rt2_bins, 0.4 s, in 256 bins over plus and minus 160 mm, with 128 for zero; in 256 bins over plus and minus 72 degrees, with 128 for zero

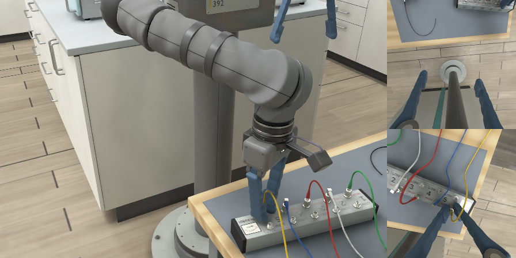R 676 -266 54, 0 0 -100, 40 -92 0, 10. L 416 2 262, 0 0 -100, -24 -97 0, 124. Camera 1103 -607 546, -77 37 -52, 43 90 -1

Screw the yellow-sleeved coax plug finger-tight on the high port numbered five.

0 128 128 128 128 128 46 254 128 128 128 128 128 128 0
